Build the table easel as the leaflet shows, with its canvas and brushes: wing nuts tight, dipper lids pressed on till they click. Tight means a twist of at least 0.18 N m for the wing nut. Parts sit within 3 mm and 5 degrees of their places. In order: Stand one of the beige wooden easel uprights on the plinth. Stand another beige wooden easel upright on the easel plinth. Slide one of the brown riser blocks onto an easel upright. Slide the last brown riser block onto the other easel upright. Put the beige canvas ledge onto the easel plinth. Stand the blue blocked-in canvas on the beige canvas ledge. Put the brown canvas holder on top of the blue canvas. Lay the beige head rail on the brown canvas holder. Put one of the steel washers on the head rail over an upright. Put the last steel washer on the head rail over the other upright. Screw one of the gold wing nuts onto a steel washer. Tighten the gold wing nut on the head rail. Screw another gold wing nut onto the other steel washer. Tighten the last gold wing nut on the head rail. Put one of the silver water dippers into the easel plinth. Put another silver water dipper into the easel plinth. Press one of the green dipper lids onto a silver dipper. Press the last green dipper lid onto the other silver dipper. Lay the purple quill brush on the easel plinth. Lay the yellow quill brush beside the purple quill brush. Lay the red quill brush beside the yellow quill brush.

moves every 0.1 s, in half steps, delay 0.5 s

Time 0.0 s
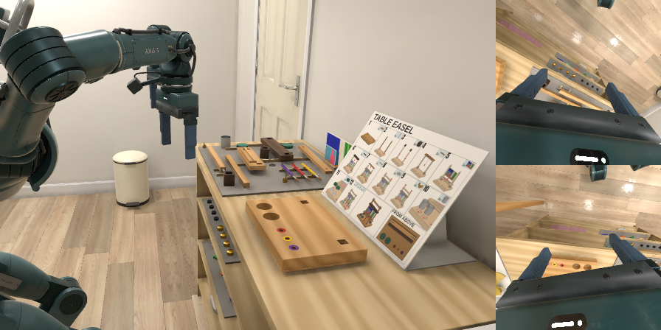C519 R467567457500600500443500582110e433517390 L439565546500600500443500582110e376537576

hold
R500496500 L500496500
R500490500e500490500 L500490500e500490500
R500478500e500478500 L500480500e500478500
R500468500e500466500 L500468500e500468500
R500460500e500460500 L500460500e500460500
R500452500e500456500 L500452500e500454497
R500448500e499454501 L500448500e501452496
R500452500e499456501 L500452500e501456499
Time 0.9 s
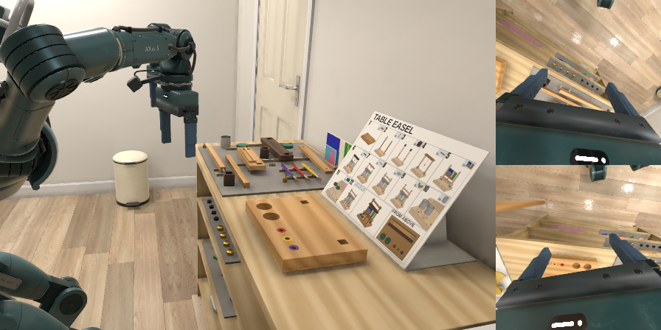C519 R467564457500600500443500582110e433515390 L439561546500600500443500582110e376535576

R500458500e500458500 L500458500e500458500
R500460500e500458500 L500460500e500458500
R500460500e500458500 L500458500e500458500
R500458500e500458500 L500456500e500458500
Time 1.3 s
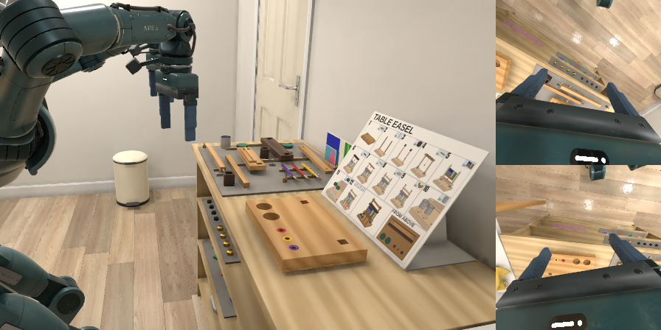C519 R467555457500600500443500582110e433506390 L439552546500600500443500582110e376525575

R500460500e500458500 L500460500e500458500
R500458500e500458500 L500460500e500458500
R500456500e500458500 L500458500e500458500
R500460500e500460500 L500458500e500460500
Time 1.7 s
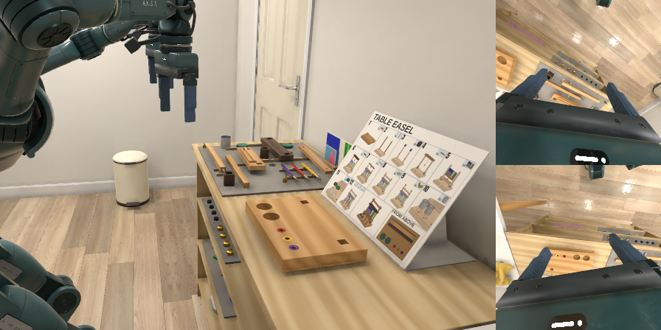C519 R467546457500600500443500582110e433496390 L439543546500600500443500582110e376516575

R500462500e500460500 L500460500e500460500
R500460500e500460500 L500460500e500460500
R500460500e500460500 L500462500e500460500
R500460500e500460500 L500460500e500460500
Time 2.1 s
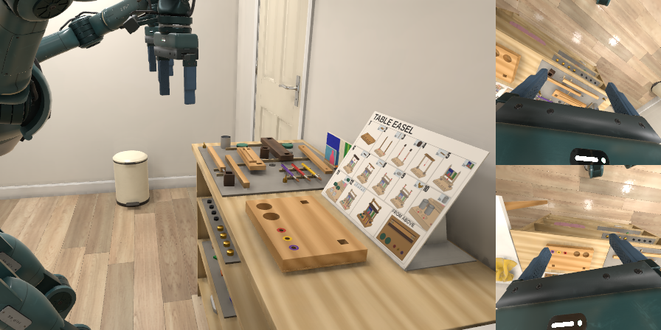C519 R467536457500600500443500582110e433487390 L439534546500600500443500582110e376507575

R500460500e500460500 L500458500e500460500
R500460500e500460500 L500460500e500460500
R500462500e500460500 L500464500e500462500
R500462500e500460500 L500462500e500462500
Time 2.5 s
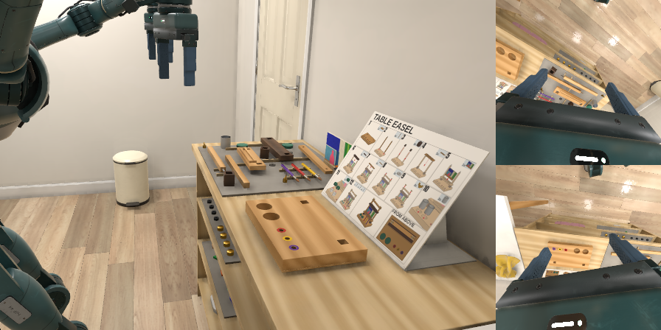C519 R467528457500600500443500582110e433479390 L439525546500600500443500582110e376498575

R500466500e501462499 L500464500e500462503
R500472500e503464497 L500472500e500466506
R500484500e503478497 L500486500e499480504
hold
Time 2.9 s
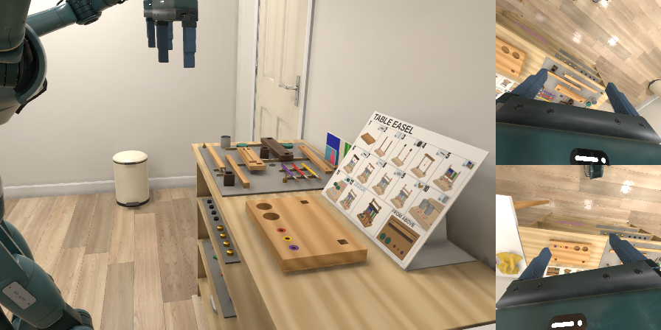C519 R467519457500600500443500582110e433470390 L439516546500600500443500582110e376489575

hold
hold
hold
hold
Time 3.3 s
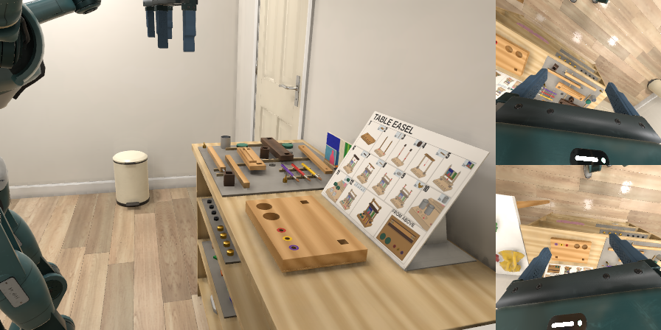C519 R467513457500600500443500582110e433463389 L439510546500600500443500582110e376483576

B501499498
B506495488
B514488471
B523480453
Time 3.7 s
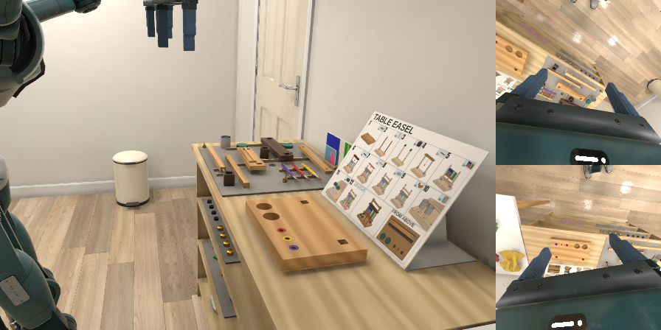C519 R467513457500600500443500582110e433463389 L439510546500600500443500582110e376483576

B529474441
B531472436
B530472437
B527475444
B521481456
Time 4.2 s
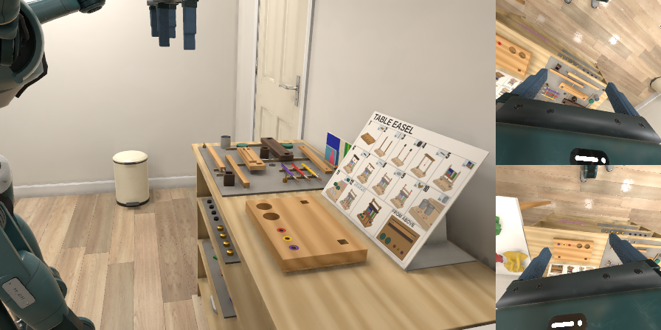C519 R472513447501600500449500586110e433463382 L451510538500600499450501586110e391483572

B513489472
B506496487
B507497487
L497498503 B516493473
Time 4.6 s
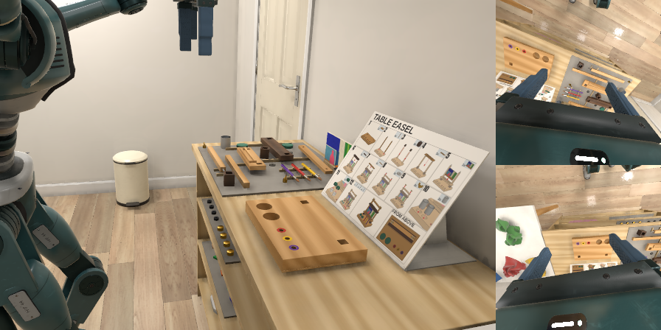C519 R483513421500600500466500594110e433463364 L479511514500600500466500594110e426483559

B528487455
B536483442
B539482436
B537482437
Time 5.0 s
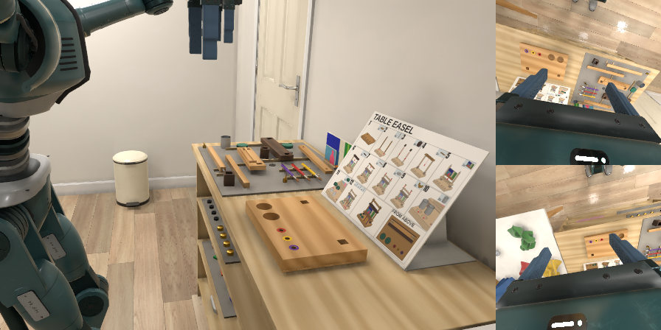C519 R485513413500600501471500596110e431463359 L487510506500600500472500596110e437483554

B533484444
B525488458
B515493474
hold
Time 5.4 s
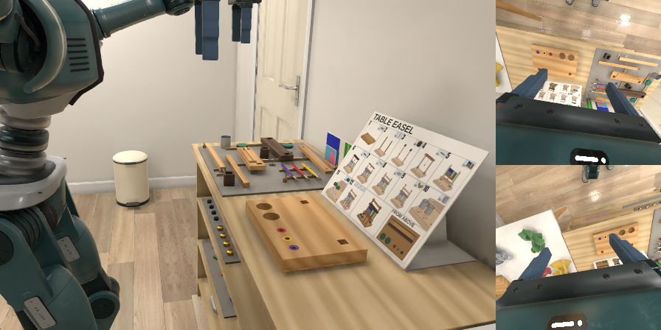C519 R490513396500600500485500599110e429463349 L505511488500600500486500599110e465483540

hold
hold
hold
hold
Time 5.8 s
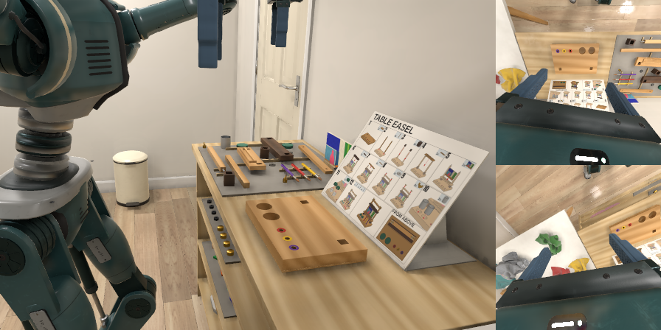C519 R492514376500600501500499600110e425463340 L521511465499600500501500600110e486483525

hold
hold
hold
hold
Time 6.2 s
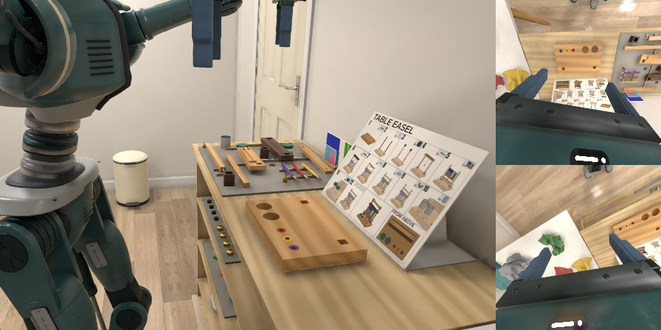C519 R491513376500600500501500600110e425463340 L520510465500600500501500600110e486483525

R490516510 L494514520500498500460e494494528
R478536524 L485530542500496500460e486490558
R467556538 L477546569500494500460e484504579
R459568544 L473558581501492501460
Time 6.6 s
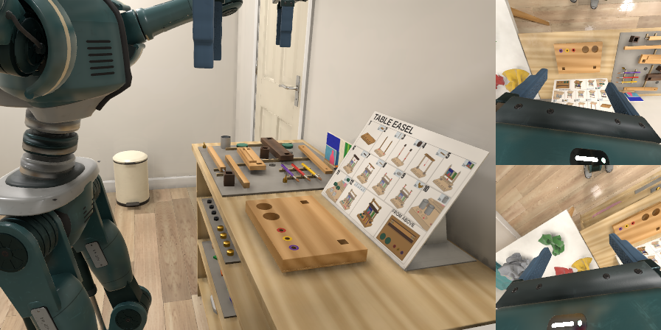C519 R492513376500600500501500600110e425463340 L521510464500600500501500600110e486483525

R455576549 L471566589501490501460
R457574547 L471564589501488501460
R462560539 L471564589501486501465
R474544528 L471564589501486501500
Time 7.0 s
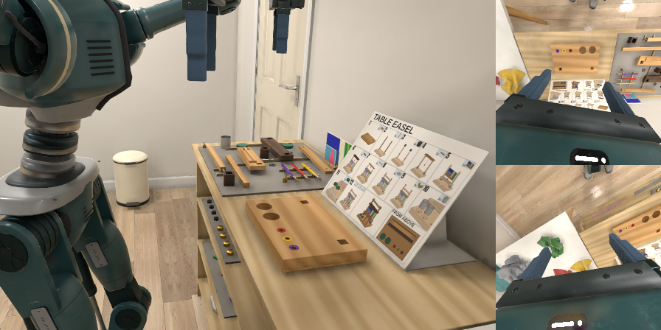C519 R486522381500600500501500600110e424464339 L517518475500600500498500600084e484482536

R487524515 L471564589503482500500
L471566589504478501500e448528570
L471568586504474501500
L474568586504470501500
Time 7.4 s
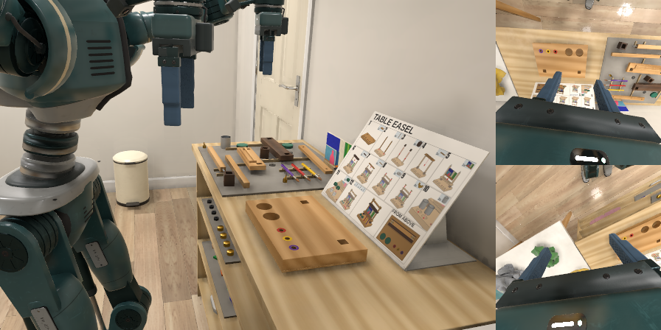C519 R479535390500600500501500600110e425465338 L512530491500600501490499599053e477491556

L474572586506466500500
L476572584507462499500
L477574583507456499500
L478574584508454500500
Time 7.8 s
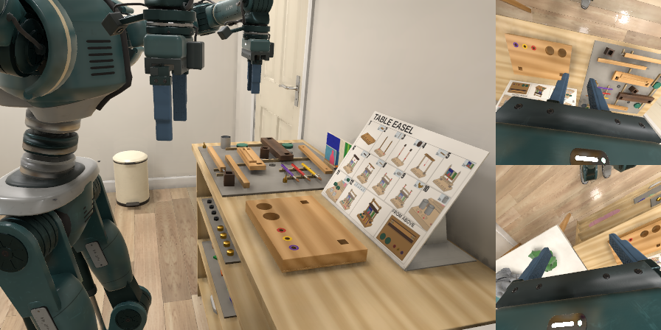C519 R477538392500600500501500600110e426465339 L505546513499600503472497596036e466498572

L478574584510452499500
L474572586513452496500
L471566589514452495500
L470564590516452496500
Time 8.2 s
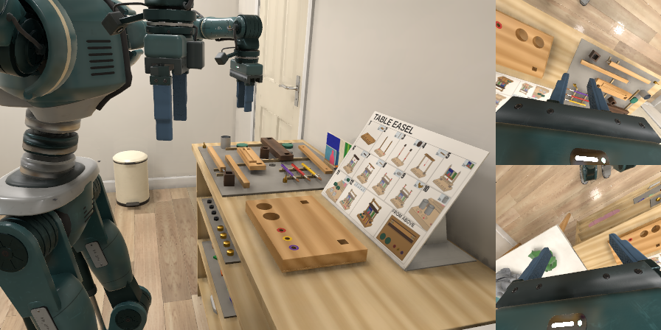C519 R477538392500600500501500600110e426465339 L500560529498600507448493585036e453505583

L468560594517450495500
L467558596520452495500
L466554597523452492500
L463552597524452491500
